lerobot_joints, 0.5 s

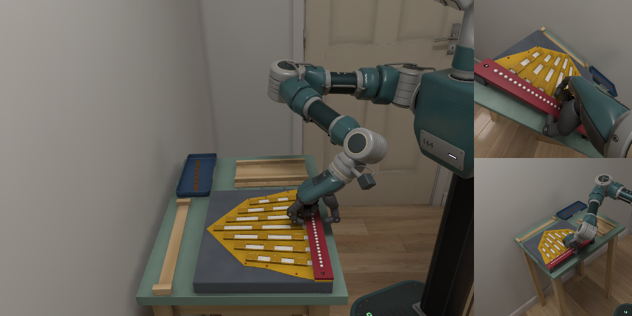R joints 98 21 -101 122 -120 98 -56, 457 21 892, 2 4 -100, 92 -39 1, 28, tips 16 17 107, 17 77 108, 6 44 73, -10 41 64, -22 40 56. Torso joints 603. Base. Camera 813 617 1472, -25 -83 -49, -94 33 -7
{"j1.pos": 98.3, "j2.pos": 21.3, "j3.pos": -101.2, "j4.pos": 121.9, "j5.pos": -119.9, "j6.pos": 98.4, "j7.pos": -55.7, "grip.pos": 29, "thumb_x.pos": 16.3, "thumb_y.pos": 17.1, "thumb_z.pos": 106.8, "index_x.pos": 17.4, "index_y.pos": 76.7, "index_z.pos": 107.7, "middle_x.pos": 6.1, "middle_y.pos": 43.7, "middle_z.pos": 72.8, "ring_x.pos": -10.0, "ring_y.pos": 40.9, "ring_z.pos": 63.5, "little_x.pos": -21.6, "little_y.pos": 39.8, "little_z.pos": 55.9, "t1.pos": 602.9, "forward.pos": 0.0, "left.pos": 0.0, "turn_left.pos": 0.0}

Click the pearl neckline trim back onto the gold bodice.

{"j1.pos": 108.9, "j2.pos": 20.8, "j3.pos": -96.6, "j4.pos": 122.3, "j5.pos": -107.4, "j6.pos": 99.8, "j7.pos": -57.2, "grip.pos": 30, "thumb_x.pos": 16.0, "thumb_y.pos": 17.1, "thumb_z.pos": 106.6, "index_x.pos": 16.6, "index_y.pos": 76.4, "index_z.pos": 107.4, "middle_x.pos": 6.1, "middle_y.pos": 43.9, "middle_z.pos": 73.6, "ring_x.pos": -9.9, "ring_y.pos": 39.9, "ring_z.pos": 65.8, "little_x.pos": -21.5, "little_y.pos": 39.7, "little_z.pos": 58.9, "t1.pos": 602.3, "forward.pos": 0.0, "left.pos": 0.1, "turn_left.pos": 0.0}
